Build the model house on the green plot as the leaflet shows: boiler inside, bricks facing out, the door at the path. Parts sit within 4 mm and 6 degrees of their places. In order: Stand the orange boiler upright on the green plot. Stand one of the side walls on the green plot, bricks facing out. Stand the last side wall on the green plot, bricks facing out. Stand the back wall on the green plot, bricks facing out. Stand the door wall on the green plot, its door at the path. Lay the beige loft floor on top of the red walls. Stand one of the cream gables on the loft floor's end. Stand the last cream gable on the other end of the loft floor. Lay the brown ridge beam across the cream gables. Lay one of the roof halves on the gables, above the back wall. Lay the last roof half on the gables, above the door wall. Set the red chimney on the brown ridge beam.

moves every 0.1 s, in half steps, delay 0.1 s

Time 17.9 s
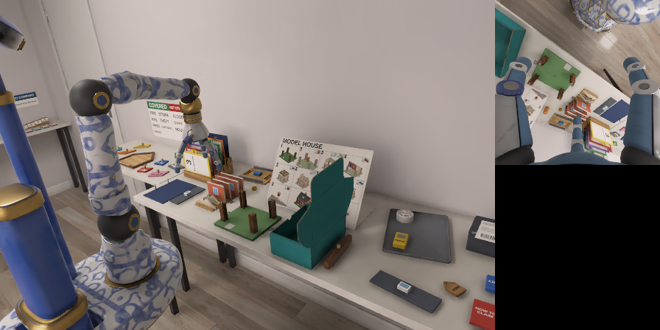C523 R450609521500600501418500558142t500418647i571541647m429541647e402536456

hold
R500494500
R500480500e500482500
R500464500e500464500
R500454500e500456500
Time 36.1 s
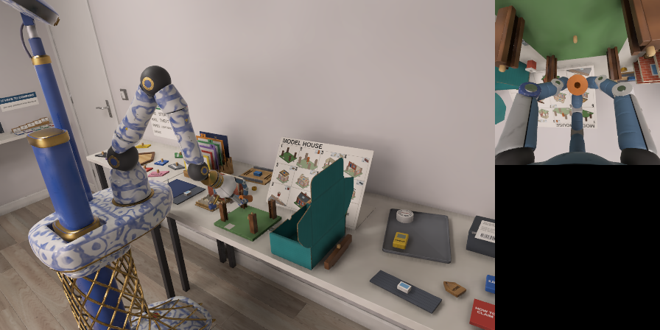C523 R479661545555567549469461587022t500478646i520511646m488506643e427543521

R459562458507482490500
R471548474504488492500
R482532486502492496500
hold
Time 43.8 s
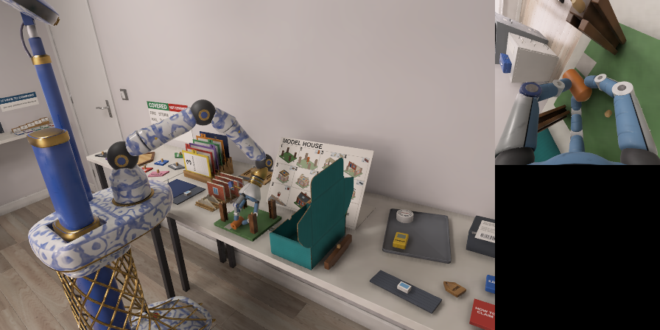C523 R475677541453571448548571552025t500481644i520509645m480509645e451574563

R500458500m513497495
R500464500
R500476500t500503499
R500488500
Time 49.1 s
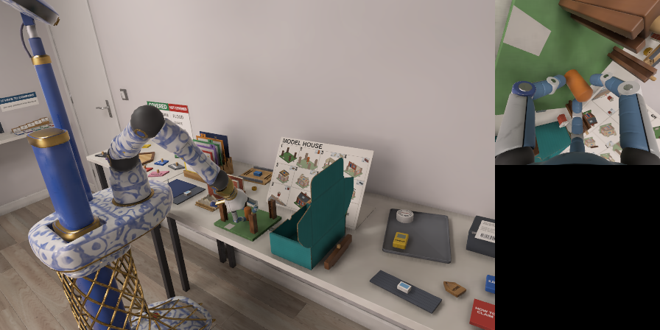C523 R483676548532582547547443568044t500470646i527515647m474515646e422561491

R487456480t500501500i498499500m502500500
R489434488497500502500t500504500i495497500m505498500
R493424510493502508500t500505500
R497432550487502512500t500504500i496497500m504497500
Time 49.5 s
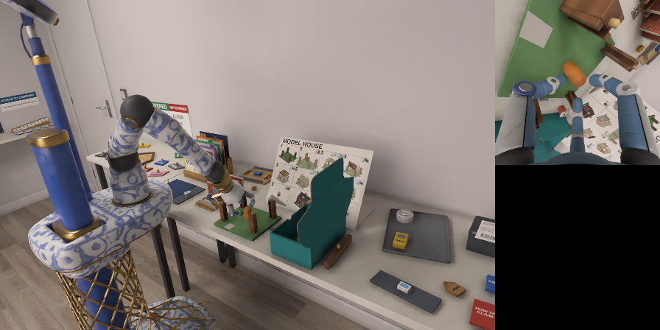C523 R481663546531584544548446569038t500473646i523514647m477514647e415549497

R494448582482504516500i499499500m501499500
R485466601480504517500t500503499i495497498m505497498
R475478604479504516500t500501500i498499500m502499500
R465484601479504516500t500502500i497498499m503498499
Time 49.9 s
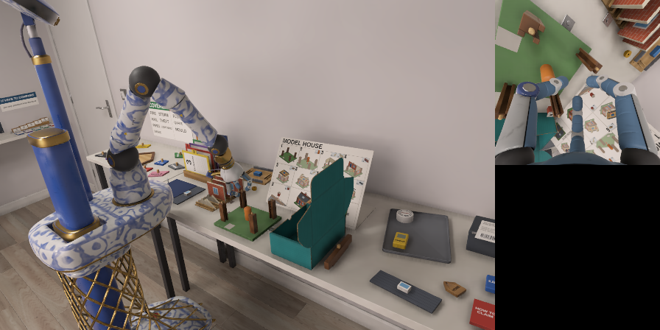C523 R476655569520593529557464574030t500476646i520511646m480511646e418534527

R458490601479504516500t500505498i493496497m507496497
R448496598479506516500t500500501i499500500m501500500
R442498596479506516500t500503499i495498499m505497499
R434502589479504516500t500498501i504503502m496502502
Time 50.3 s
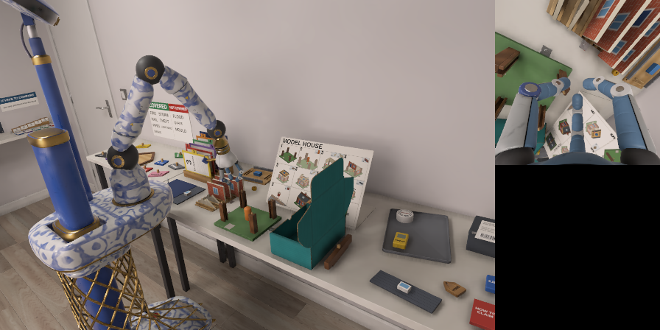C523 R467654587511598516563480575024t500478646i517510645m484510645e415530553

R428506581478504514500
R429514568480504513500
R434518552484504512500i502501501
R456520531490502507500
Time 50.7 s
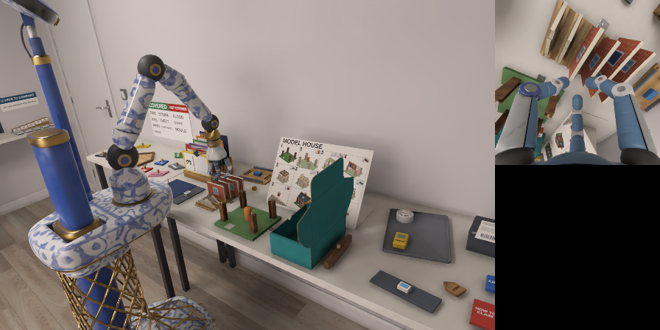C523 R452657601502600502566497575029t500477646i520512646m481511646e411532568

R475520514
R491512504500500503500
R498504501
hold
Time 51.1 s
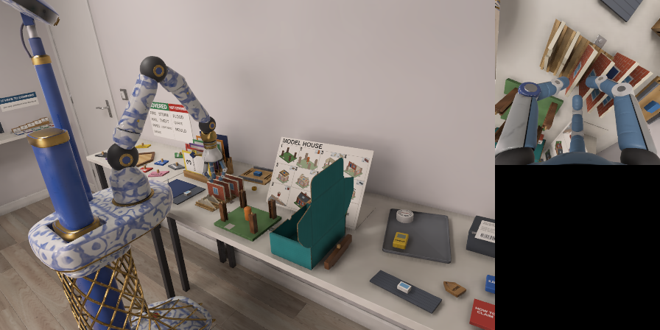C523 R449660603500600500567500575030t500477646i520512647m480511646e412533570

hold
R498518507
R496536511
R496538508499498498500
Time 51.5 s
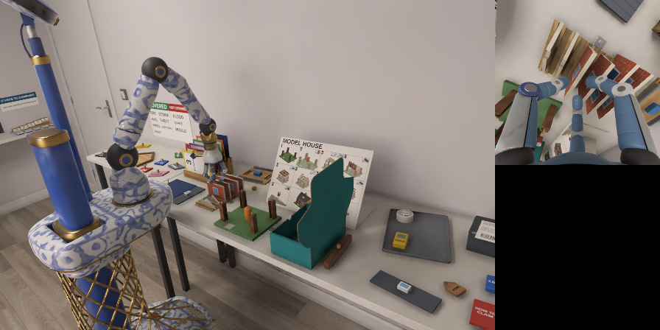C523 R448664604499600500567500575030t500477646i520512647m480511646e414535573

R498530501
R500516500
hold
hold
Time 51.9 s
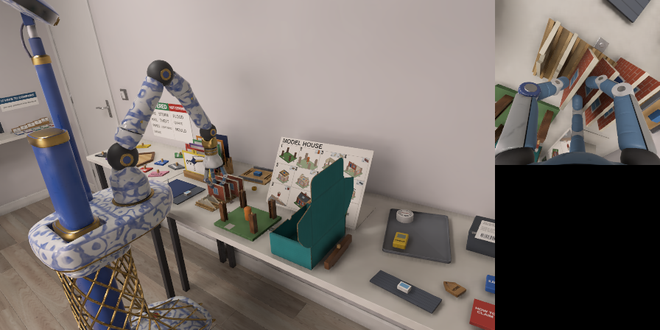C523 R448668605500600500566500575030t500477646i520512647m480511646e416537575

Rt500502501i497498500m502499501
Rt500504501i495497500m504498501
Rt500504500m504498500
Rt500506500i495497500m505497500
Rt500506500i495497500m505497500
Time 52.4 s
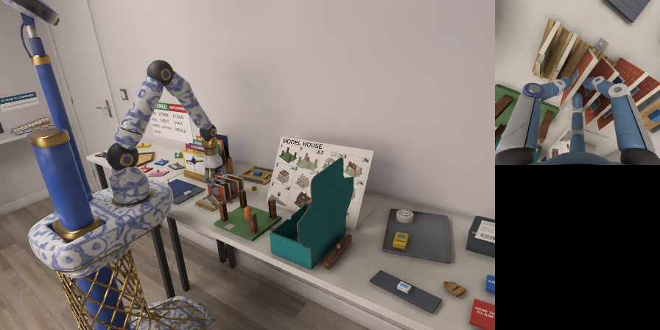C523 R448668605500600500566500575020t500481647i515509647m484509647e416537575

Rt500505500i495497500m505497500
Rt500506500i495497500m505497500
Rt500503499i497498498m504498498
Rt500507496i492494494m509495494
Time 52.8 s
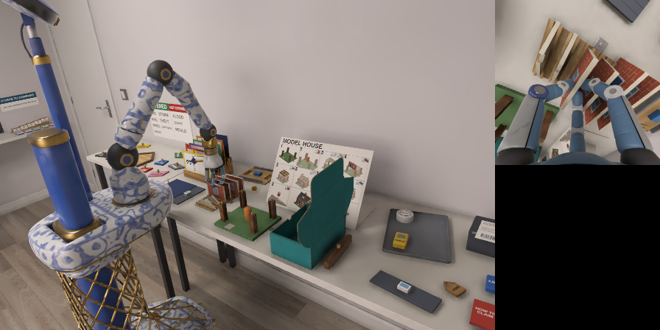C523 R448668605500600500566500575010t500486647i510507647m489507647e416537575

Rt500512493i486491490m514491490
R500496500t500513492i487491491m513491491
R500482500t500514493i490491493m509491494
R500464500i492491494m508491495
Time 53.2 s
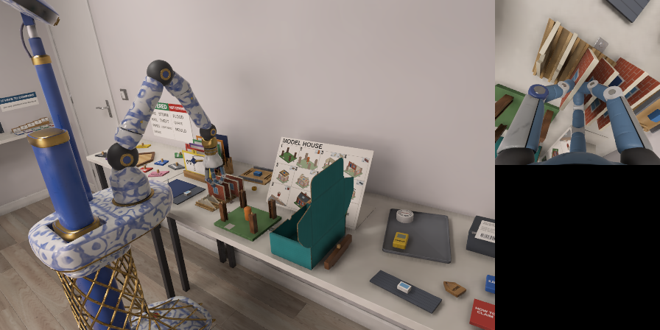C523 R448666605500600500566500575004t500487646i506506644m494506644e415536574

R500442500m507491495
R500426500
R500424500
R500432500i493490495m506490495
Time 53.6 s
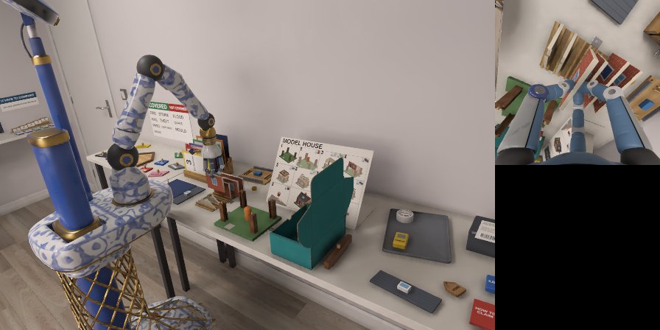C523 R448652605501600500566499575004t500487646i506506644m494506644e407530568

R500452500
R500470500
R500486500
hold
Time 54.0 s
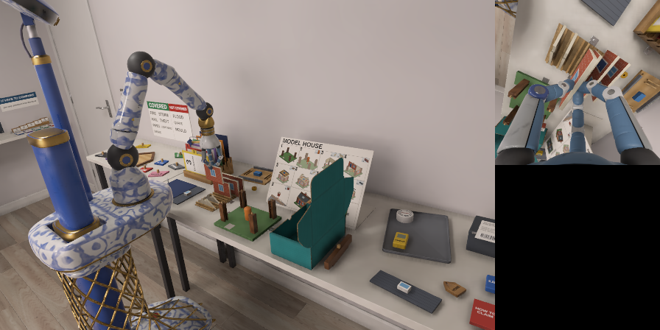C523 R448645605500600500566500575004t500486647i506505645m494505644e403527565

hold
R510490483503516500500t500514492i494490494m505490495
R518482467504532499500
R523482450504546499500
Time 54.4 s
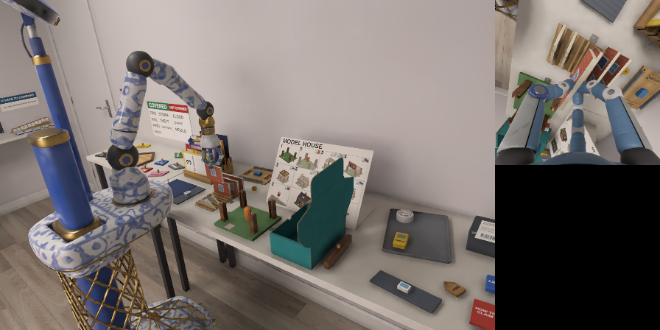C523 R450642600501600502577498564004t500486646i506505644m493505644e402526563

R527488442504558499500t500515492i495490495m504490495
R529490438506564501500
R530490440506564501500
R530492440506564501500
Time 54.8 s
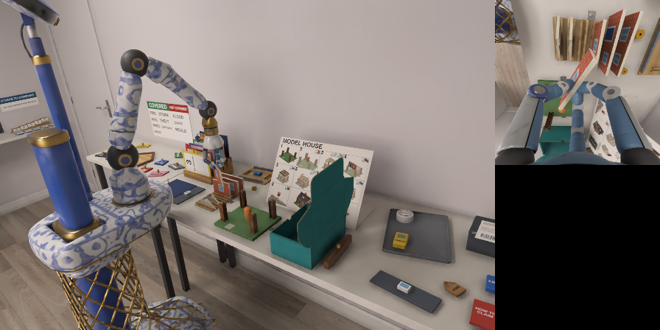C523 R457640587502600506598497522004t500486646i506505644m493505644e400525558

R527494440506564501500i496489496m503490496
R527492440507564502500
R529492438507564502500
R530494440505564504500
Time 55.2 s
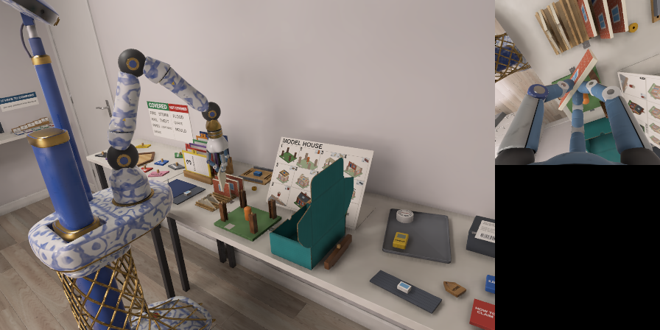C523 R462639575504599510598499479004t500486647i507504645m493504644e400524554

R530496440506562505500
R527498445506556505500
R521500452505548504500t500516491i497489495m502490496
R517504465504534502500
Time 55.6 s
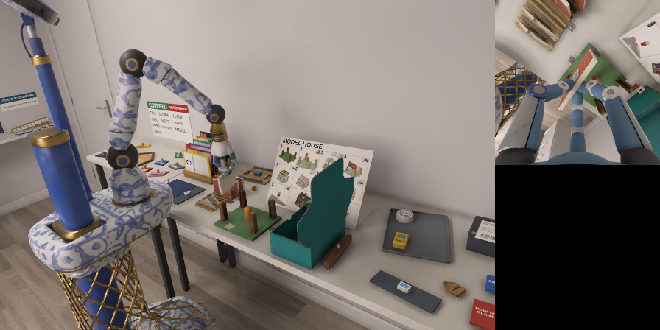C523 R467638564505599513580504441004t500486647i507504645m493504644e402525552

R510508477501518502500
R504506489
hold
hold
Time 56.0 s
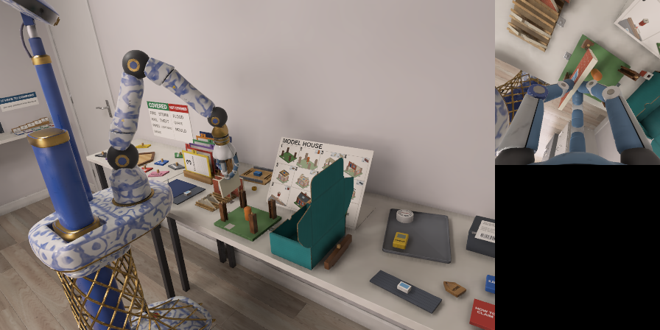C523 R469640560505599514575505434004t500486646i507504645m493504644e404526552

R498508504500498497500
R498518507
R496518505500500497500
R500514503
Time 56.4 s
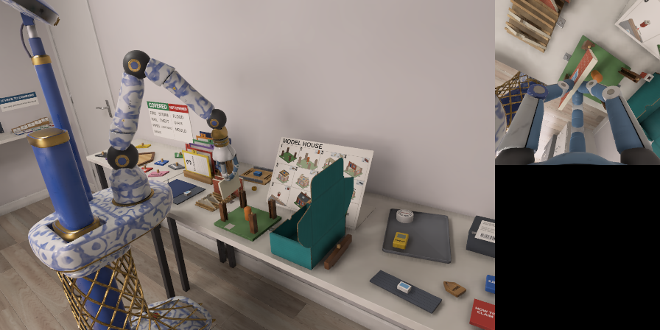C523 R468642561506599514576504435004t500486646i507504645m493504644e405526552

R500512500
R499514498
R496510498
R495504496498500501500
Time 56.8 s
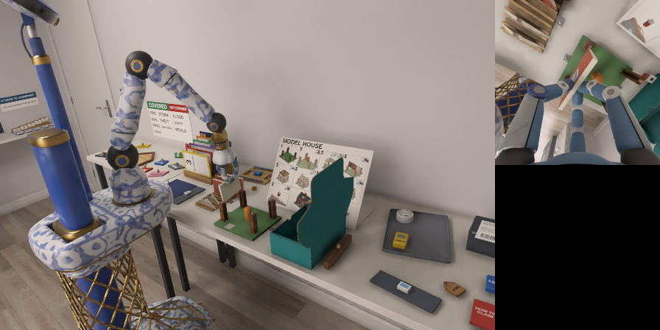C523 R468645561507599514576504435004t500486646i507504645m493504644e406527552

R501506502494498505500
R509514508487500510500
R511518512485500514500e536518521
R511514512487500512500
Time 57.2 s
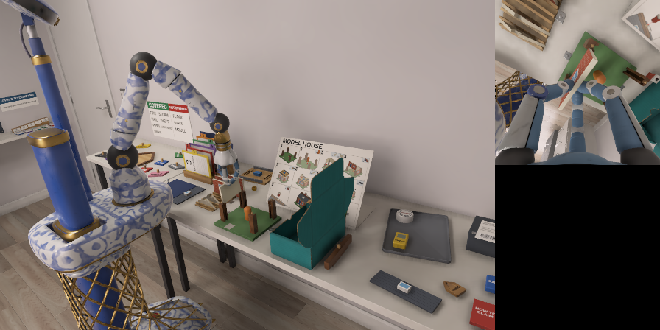C523 R469648562500600507576504435004t500486646i507504645m493504644e411529556

R508508507
hold
hold
hold
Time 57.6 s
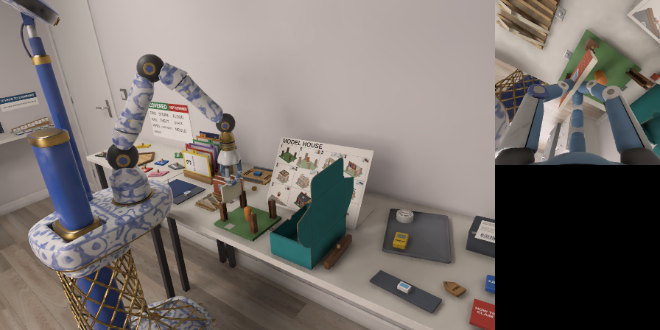C523 R470649563497600504576504435004t500486646i507504645m493504644e414530557

R500524500497500500500
R500552500
R500566500
R500564500
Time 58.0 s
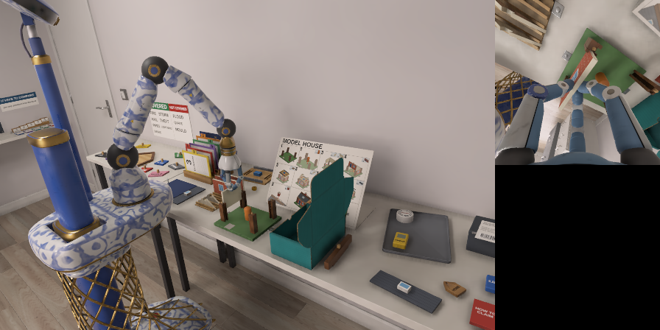C523 R470660563497600502576504435004t500486646i507504645m493504644e419534559

R499550498
R499532498
R498516501
hold
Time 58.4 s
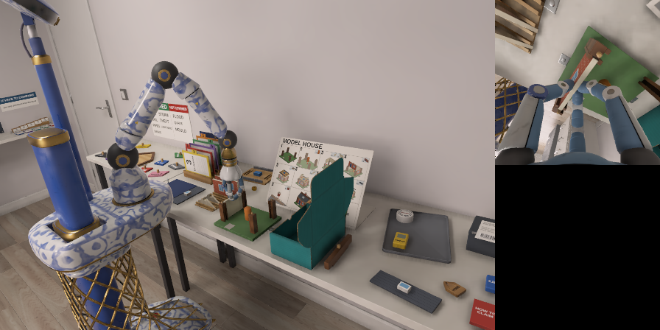C523 R470666563497600502576504435004t500486646i507504645m493504644e425538560

hold
hold
Rt500509496i498495498m501496499
Rt500501500i499500500m501500500
Rt500499500i501500500m499500500
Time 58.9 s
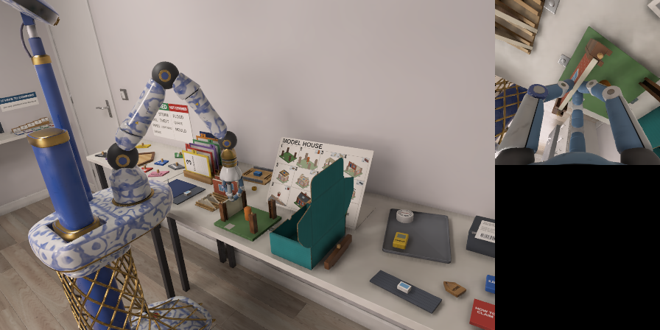C523 R470666563497600502575504435006t500485647i507505645m493505645e425538560

Rt500498500i502500500m498500500
Rt500498499i503500499m497500499
Rt500498500i503501500m497501500
Rt500495500i509504501m491504501
Rt500496500i511505502m490505502
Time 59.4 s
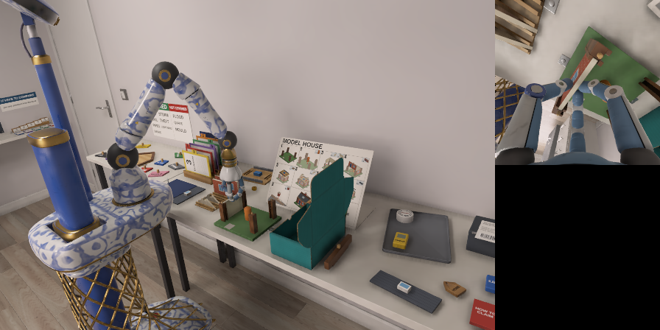C523 R470666563497600502576504435013t500481647i510507645m489507645e425538560

Ri508504502m493504502
Ri504502501
R502486499
R502462499
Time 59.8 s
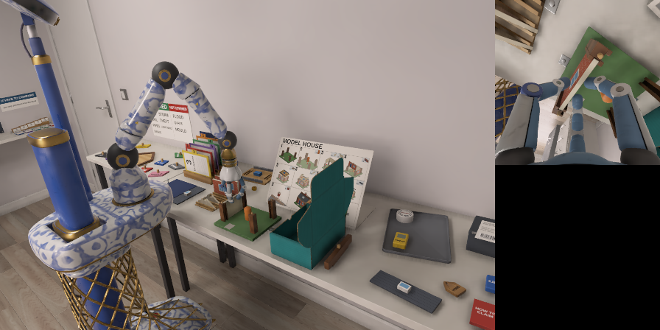C523 R470666563497600502576504435026t500479647i518511646m482511646e424537560

R498448511500488500500t500498500i502501500m498501500
R491450532500470500500
R483464550500454500500
R478478564502442499500
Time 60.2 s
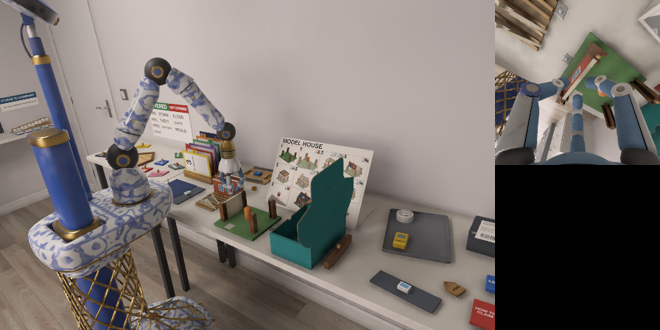C523 R468655569497600502587503451029t500477647i520511646m481512647e416533560

R477490570502438499500
R477496570502438499500
R477498570502438499500
R475498571502438499500
